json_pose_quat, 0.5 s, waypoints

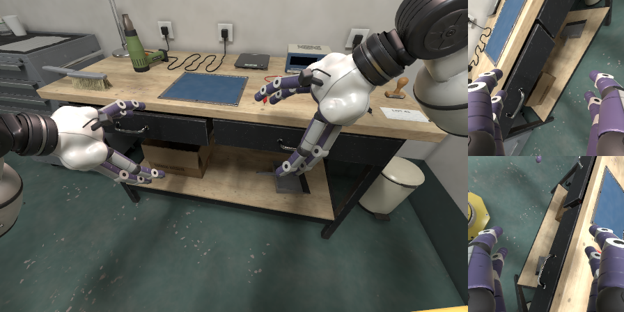R 595 -168 928, 34 47 -81, 89 12 44, 202, tips 29 -117 235, 29 117 235, -29 117 235, -29 -116 235. L 667 247 856, 64 -44 -63, -76 -26 -59, 202, tips 29 117 235, 29 -117 235, -29 -117 234, -29 117 234. Camera 168 -7 1247, 72 -6 -69, -8 -100 0
{"right": {"position": [0.595, -0.168, 0.928], "rotation": [0.011, -0.588, -0.749, -0.305], "gripper": 0.202, "thumb": [0.029, -0.117, 0.235], "index": [0.029, 0.117, 0.235], "middle": [-0.029, 0.117, 0.235], "ring": [-0.029, -0.116, 0.235]}, "left": {"position": [0.667, 0.247, 0.856], "rotation": [0.057, -0.669, 0.607, -0.426], "gripper": 0.202, "thumb": [0.029, 0.117, 0.235], "index": [0.029, -0.117, 0.235], "middle": [-0.029, -0.117, 0.234], "ring": [-0.029, 0.117, 0.234]}}

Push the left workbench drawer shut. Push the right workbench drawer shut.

{"right": {"position": [0.576, -0.144, 0.782], "rotation": [-0.110, -0.572, -0.780, -0.229], "index": [0.029, 0.116, 0.235], "middle": [-0.029, 0.116, 0.235]}, "left": {"position": [0.671, 0.211, 0.747], "rotation": [0.142, -0.587, 0.734, -0.311], "index": [0.029, -0.117, 0.234]}}
